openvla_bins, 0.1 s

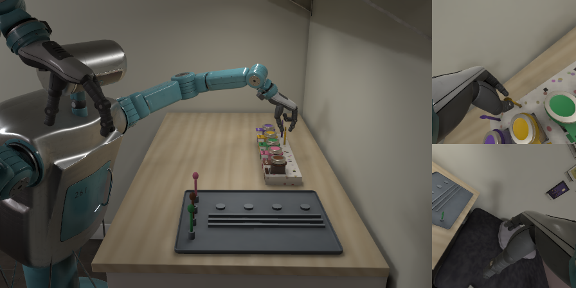R -232 -36 674, 0 93 36, 94 12 -32, 96, tips 15 -12 123, 21 106 124, 4 106 125. L 258 -58 1473, 4 93 36, -100 6 -4, 6, tips 15 -32 124, 16 -62 126, 7 -43 71. Base. Camera 566, 0 -93 -36

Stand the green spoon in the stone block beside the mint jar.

128 128 128 128 128 128 255 128 128 128 128 128 128 128 128 128 128 126 127 128 128 128 19 128 129 128 127 127 127 128 128 128 128 128 128
